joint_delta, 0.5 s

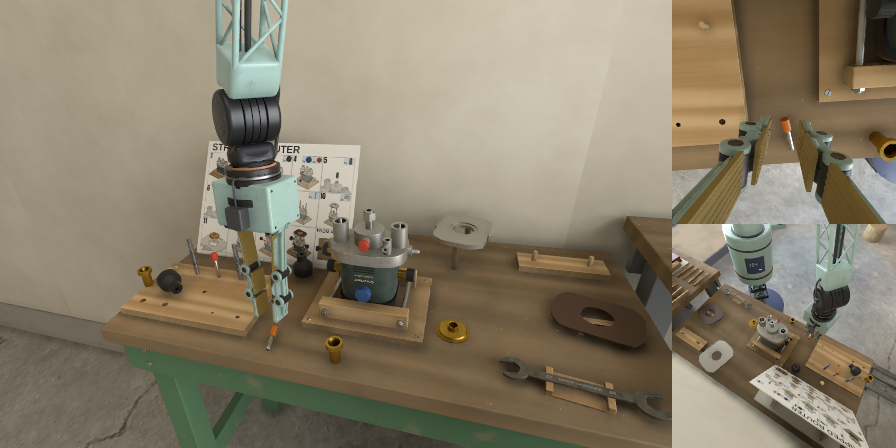R joints -13 49 110 11 26 61, 709 182 826, -9 6 -99, -85 -52 5, 32. Torso joints 161. Base. Camera 140 341 1276, 78 -43 -45, -50 -86 -6

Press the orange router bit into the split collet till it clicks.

R519509477534537246500 B500500500
